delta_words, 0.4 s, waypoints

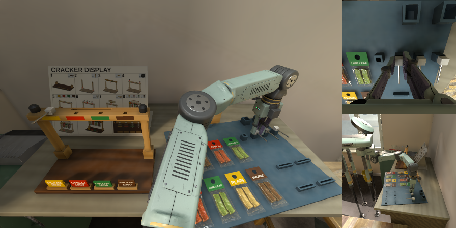R 382 439 485, 0 100 1, 98 0 21, 18. Base. Head -20 36. Camera 494, 0 59 81, 100 0 0

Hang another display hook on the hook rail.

R left 6 up 53 near 1 close 10 B500500500 E499500
